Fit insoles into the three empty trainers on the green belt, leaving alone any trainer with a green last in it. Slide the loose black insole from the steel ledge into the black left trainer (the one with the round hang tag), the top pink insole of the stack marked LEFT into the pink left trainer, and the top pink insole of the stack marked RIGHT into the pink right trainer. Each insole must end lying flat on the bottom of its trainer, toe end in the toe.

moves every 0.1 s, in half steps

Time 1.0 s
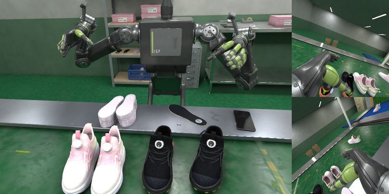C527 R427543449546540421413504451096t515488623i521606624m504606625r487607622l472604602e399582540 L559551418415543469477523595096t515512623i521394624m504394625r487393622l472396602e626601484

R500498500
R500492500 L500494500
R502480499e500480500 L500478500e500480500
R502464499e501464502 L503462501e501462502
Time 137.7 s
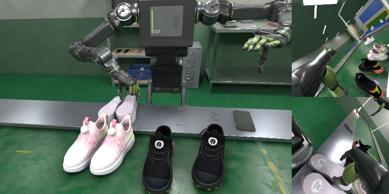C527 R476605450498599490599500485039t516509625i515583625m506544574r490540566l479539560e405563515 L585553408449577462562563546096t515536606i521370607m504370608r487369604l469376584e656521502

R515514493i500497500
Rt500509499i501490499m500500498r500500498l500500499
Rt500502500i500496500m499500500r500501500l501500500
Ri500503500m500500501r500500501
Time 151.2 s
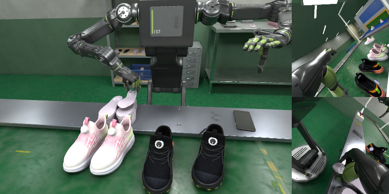C527 R477607480502599512599500484022t516522624i515574625m506544570r490541562l478539557e399557527 L585554408449577462562563546096t515536606i521370607m504370608r487369604l469376584e656521502

R507502545
R507502545i500497500
R506502543t500502500
R504502533t500503500
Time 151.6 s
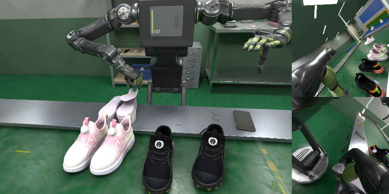C527 R479608489502599512599500484021t516522624i515572625m506544570r490541562l478539557e397553532 L585553408449577462562563546096t515536606i521370607m504370608r487369604l469376584e656521502

R502500522
R501500516
R501500516m500500501r500500501
Rt499501500
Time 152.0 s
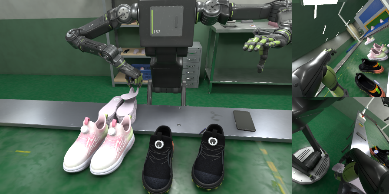C527 R479608493502599512599500484019t516524624i515572625m506544571r490541563l478539557e396551534 L585553408449577462562563546096t515536606i521370607m504370608r487369604l469376584e656521502

Rl501500501
Rm500500501r500500501
Ri500499500
Rm500500502r500499501l500500501
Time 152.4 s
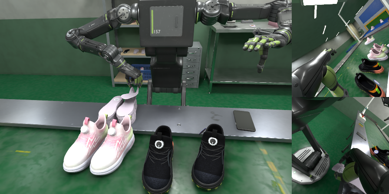C527 R479608493502599512599500484019t515523624i515572625m506543572r490541564l479539558e396551534 L585553408449577462562563546096t515536606i521370607m504370608r487369604l469376584e656521502

hold
R500500500t501500500
Rr500500501
Ri500499500
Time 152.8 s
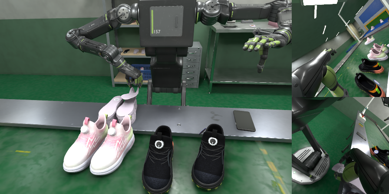C527 R479608493502599512599500484020t516523625i515572625m506543573r490540565l479539558e396551534 L585553408449577462562563546096t515536606i521370607m504370608r487369604l469376584e656521502

hold
Rt499501500
hold
Ri500499500
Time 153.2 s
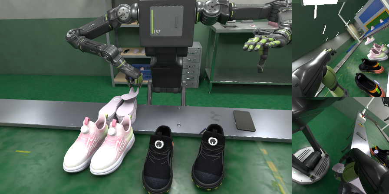C527 R479608493502599512599500484020t515523625i515572626m506543573r490540565l479539559e396551534 L585553408449577462562563546096t515536606i521370607m504370608r487369604l469376584e656521502

Rt501500500i500499500
Rt501498500i500502500
Rt501495500i500504500
Rt500488500i500511500
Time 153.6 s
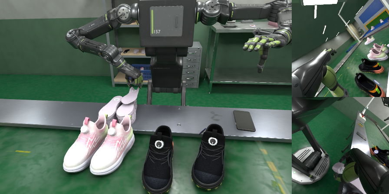C527 R479608493502599512599500484026t516519625i515576626m506543573r490540565l479539559e396551534 L585553408449577462562563546096t515536606i521370607m504370608r487369604l469376584e656521502

Rt499477499i500522499m500500501l500500501
Rt499482499i500517499r500500501
Rt499490499i500508499
Rt500499500
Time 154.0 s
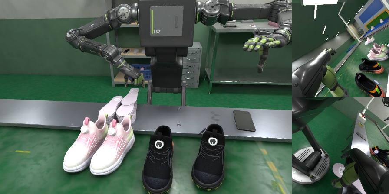C527 R479608493502599512599500484052t515501624i515593625m506543574r490540566l478539559e396551534 L585553408449577462562563546096t515536606i521370607m504370608r487369604l469376584e656521502

hold
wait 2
R494496475487500501500
R490494450476502503500
R487492442472502504500
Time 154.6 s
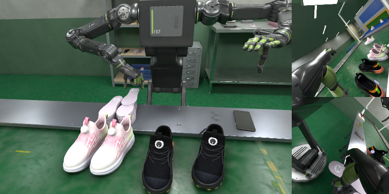C527 R478608487501600503599500484052t515501624i515593625m506543574r490540566l478539559e396551534 L585553408449577462562563546096t515536606i521370607m504370608r487369604l469376584e656521502

R488492446472502504500
R491494468481502503500
R498498489
hold
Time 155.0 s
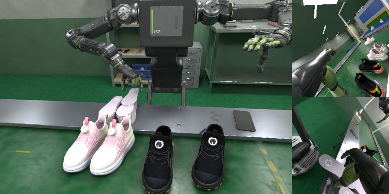C527 R477607479499599489598500483052t515501624i515593625m506543574r490540566l478539559e396551533 L585553408449577462562563546096t515536606i521370607m504370608r487369604l469376584e656521502

hold
hold
R498498501
R499504498
R500514493500498500500
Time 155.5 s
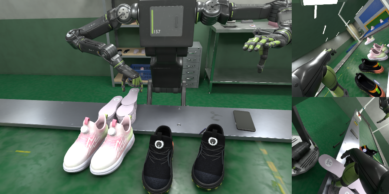C527 R477608478499599489599500483052t515501624i515593625m506543574r490540566l478539559e396551533 L585553408449577462562563546096t515536606i521370607m504370608r487369604l469376584e656521502

R502524492
R500532496
R500528500
R499514503
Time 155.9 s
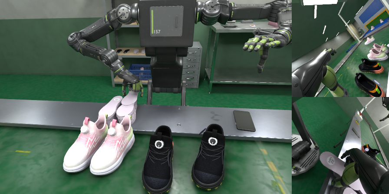C527 R477614477499599490599500484052t515501624i515593625m506543574r490540566l478539559e398555533 L585553408449577462562563546096t515536606i521370607m504370608r487369604l469376584e656521502

hold
hold
Rt500512500i500486500
hold
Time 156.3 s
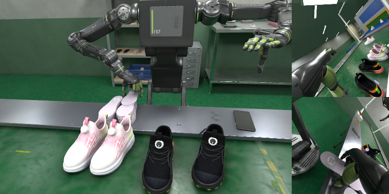C527 R477614477499599490599500483043t515507625i515586625m506543574r490540566l478539559e398555533 L585553408449577462562563546096t515536606i521370607m504370608r487369604l469376584e656521502

Rt500512500i500486500
Rt500510500i500495500
Rt500498500i500499500
Rt500507499i501490499m500500499r500500499l500500499
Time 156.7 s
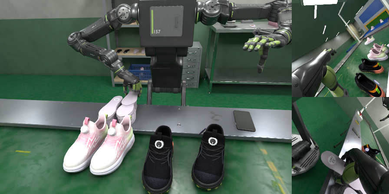C527 R477614477499599490599500483033t515513625i515579625m506543574r490540566l478539559e398555533 L585553408449577462562563546096t515536606i521370607m504370608r487369604l469376584e656521502

Rt501518497i502478496m500500497r500500497l501500497
Rt502530494i503471493
Ri503477494m500500497r500500497
Ri502482496m500500497r500500497l501500498
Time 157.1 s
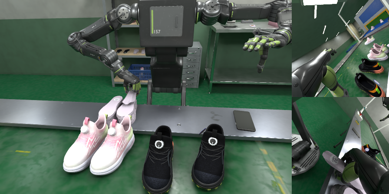C527 R477614477499599489599500483011t516528622i516563622m506544569r490540563l479539557e398555533 L585553408449577462562563546096t515536606i521370607m504370608r487369604l469376584e656521502

Rt500510498i501492499m500500497l501500498
Rt500503500i500498501m500500497r500500497l500500498
Rt500498501i500502501m500500497r500500497l500500498
R498496501t500497501i499504501m500500497l500500498
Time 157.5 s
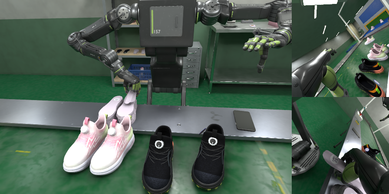C527 R477614477499599490599500483017t515523624i516568625m506544565r491540559l479539554e398555533 L585553408449577462562563546096t515536606i521370607m504370608r487369604l469376584e656521502

R500490500t500498500i499501500m500501499r499501499l500501499
R500484500t501500500i500499500m500500501r499502500
R498480501t500502500i500498500m500500503r499501502l500501502
R498480501t500502500i500498500m500500501r500500501l500500501
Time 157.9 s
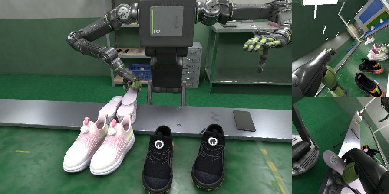C527 R477610477499599489599500484027t515516624i515573625m506544566r490541560l479540554e397554533 L585553408449577462562563546096t515536606i521370607m504370608r487369604l469376584e656521502

R498482501t500506500i501496500m500500508r500499507l500499506
R500484500t501515498i502488498m500500505r500499504l500499504
R500484500t501526495i503477494m500500502r500500501l501500501
R498484501t502532491i504470490m500500497r500500497l501501497
